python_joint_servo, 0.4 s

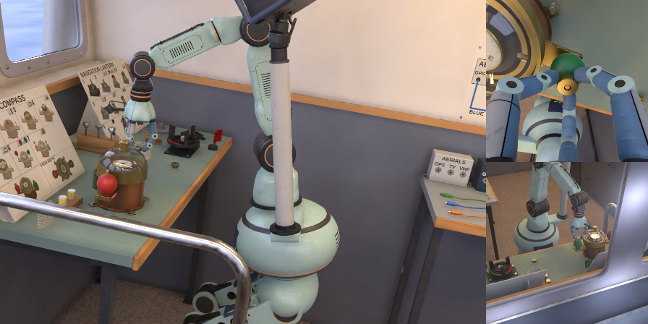R joints -17 0 110 -4 60 117, 368 107 140, -2 -1 -100, -15 -99 1, 25, tips 0 -20 147, 19 7 147, -16 13 146. Torso joints 151. Base. Camera -156 1720 705, 11 -94 -32, -98 -17 14
arm.servo_j([-0.294, 0.002, 1.924, -0.069, 1.046, 2.050])
arm.gripper.move(0.025)
arm.move_thumb(0.000, -0.020, 0.147)
arm.move_index(0.019, 0.007, 0.147)
arm.move_middle(-0.016, 0.013, 0.146)
torso.move(0.151)
base.move(0.000, 0.000, 0.000)

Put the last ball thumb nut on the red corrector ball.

arm.servo_j([-0.293, 0.003, 1.923, -0.069, 1.046, 2.053])
arm.gripper.move(0.038)
arm.move_thumb(0.000, -0.027, 0.147)
arm.move_index(0.024, 0.013, 0.147)
arm.move_middle(-0.023, 0.014, 0.147)
